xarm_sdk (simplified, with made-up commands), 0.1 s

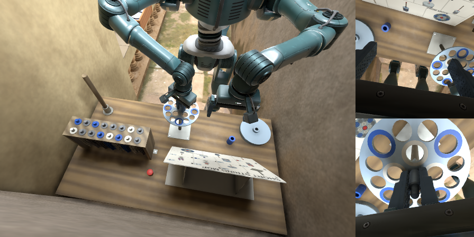R 459 -105 225, 0 0 -100, -54 -84 0, 15. L 559 59 372, 0 0 -100, 0 -100 0, 110. Base. Camera 855 -74 841, -48 -5 -87, -14 99 2
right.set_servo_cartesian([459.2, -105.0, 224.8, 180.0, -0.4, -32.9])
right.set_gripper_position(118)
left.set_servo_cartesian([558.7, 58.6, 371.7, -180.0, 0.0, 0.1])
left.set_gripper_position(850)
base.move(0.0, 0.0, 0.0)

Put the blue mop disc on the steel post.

right.set_servo_cartesian([459.0, -105.1, 220.3, 180.0, -0.4, -32.9])
right.set_gripper_position(0)
left.set_servo_cartesian([558.6, 58.6, 371.7, -180.0, 0.0, 0.1])
base.move(-0.2, -0.2, 0.0)
